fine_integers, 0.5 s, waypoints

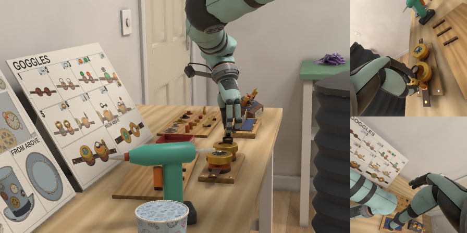R 404 0 407, 0 0 -100, 100 0 0, 81, tips 13 -10 103, 18 89 104, 3 90 105. L 374 63 79, 0 0 -100, 79 -62 0, 15, tips 13 -26 104, 21 -54 106, 5 -52 105. Camera -214 1082 374, 57 -79 -22, -81 -58 -3
40449,-10,40656,-22204,-22216,-38,8060,1259,-1034,10330,1783,8897,10428,338,8962,10529,37361,6321,7851,28219,13744,11,1486,1318,-2573,10443,2057,-5407,10600,489,-5231,10496

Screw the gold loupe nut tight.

40500,36,40639,-22201,-22216,68,8060,1259,-1032,10331,1784,8897,10428,338,8962,10529,37430,6403,7855,17038,26362,60,1495,1336,-2603,10442,1961,-5364,10505,489,-5321,10496
